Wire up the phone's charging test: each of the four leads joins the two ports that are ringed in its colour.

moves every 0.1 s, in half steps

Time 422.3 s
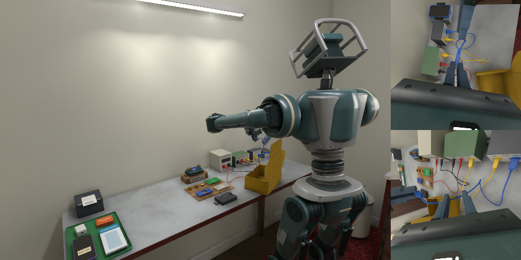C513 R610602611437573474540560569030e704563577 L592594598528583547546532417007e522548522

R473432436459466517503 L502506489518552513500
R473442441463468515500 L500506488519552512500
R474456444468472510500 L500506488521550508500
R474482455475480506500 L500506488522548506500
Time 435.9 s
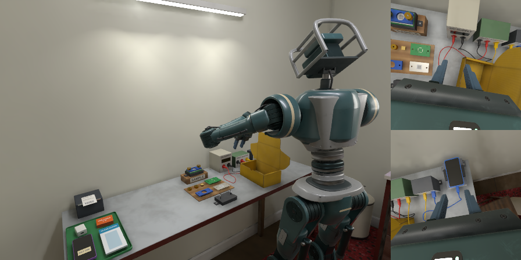C513 R642604654473587540584500555041e710553579 L560598573479590539588500547040e515562504

hold
hold
hold
hold
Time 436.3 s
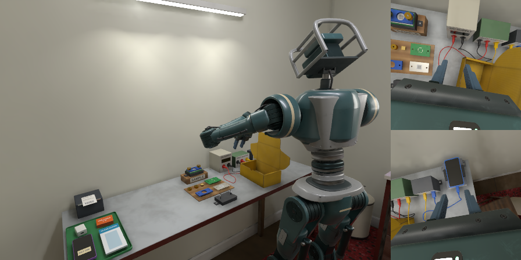C513 R642604654473587540584500555041e710553579 L560598572479590538588500547040e515562504

done
